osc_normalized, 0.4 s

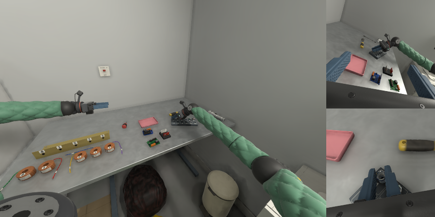R 928 359 45, 14 78 -61, 98 -18 0, 17. L 545 678 243, 79 -61 -7, -58 -78 24, 110. Camera 142 52 527, 80 42 -43, 47 -88 0

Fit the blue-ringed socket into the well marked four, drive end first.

[0.028, -0.064, 0.178, 0.000, 0.000, 0.000, 1.00, 0.000, 0.000, 0.000, 0.000, 0.000, 0.000, -1.00]
